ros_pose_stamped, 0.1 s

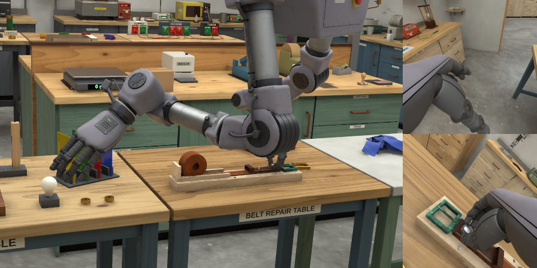R 302 -457 57, 0 0 -100, -93 37 0, 17, tips 15 31 124, 22 63 125, 5 62 125, -12 43 56, -28 40 51. L 328 412 248, 48 9 -87, 17 -98 0, 96, tips 15 12 123, 26 -105 124, 5 -106 125, -16 -106 122, -40 -102 103. Base. Camera -661 1327 682, 56 -79 -26, -80 -59 6
right_pose: {position: {x: 0.3024, y: -0.4574, z: 0.0571}, orientation: {x: -0.562, y: 0.827, z: 0.001, w: 0.001}}
right_gripper: {position: 0.0171}
right_thumb: {thumb_x: 0.0147, thumb_y: 0.0305, thumb_z: 0.1239}
right_index: {index_x: 0.0219, index_y: 0.0629, index_z: 0.1246}
right_middle: {middle_x: 0.0050, middle_y: 0.0623, middle_z: 0.1250}
right_ring: {ring_x: -0.0118, ring_y: 0.0429, ring_z: 0.0555}
right_little: {little_x: -0.0277, little_y: 0.0402, little_z: 0.0511}
left_pose: {position: {x: 0.3281, y: 0.4122, z: 0.2476}, orientation: {x: -0.964, y: -0.084, z: -0.250, w: 0.023}}
left_gripper: {position: 0.0960}
left_thumb: {thumb_x: 0.0150, thumb_y: 0.0120, thumb_z: 0.1231}
left_index: {index_x: 0.0259, index_y: -0.1054, index_z: 0.1244}
left_middle: {middle_x: 0.0050, middle_y: -0.1062, middle_z: 0.1253}
left_ring: {ring_x: -0.0161, ring_y: -0.1064, ring_z: 0.1217}
left_little: {little_x: -0.0397, little_y: -0.1020, little_z: 0.1032}
base: {forward: 0.0000, left: 0.0000, turn_left: 0.000}

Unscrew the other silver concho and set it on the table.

right_pose: {position: {x: 0.3024, y: -0.4574, z: 0.0582}, orientation: {x: -0.562, y: 0.827, z: 0.001, w: 0.001}}
right_gripper: {position: 0.0030}
right_thumb: {thumb_x: 0.0151, thumb_y: 0.0320, thumb_z: 0.1234}
right_index: {index_x: 0.0219, index_y: 0.0624, index_z: 0.1241}
right_middle: {middle_x: 0.0050, middle_y: 0.0613, middle_z: 0.1250}
right_ring: {ring_x: -0.0117, ring_y: 0.0430, ring_z: 0.0554}
right_little: {little_x: -0.0276, little_y: 0.0403, little_z: 0.0511}
left_pose: {position: {x: 0.3282, y: 0.4122, z: 0.2476}, orientation: {x: -0.964, y: -0.084, z: -0.250, w: 0.023}}
base: {forward: 0.0000, left: 0.0001, turn_left: 0.000}
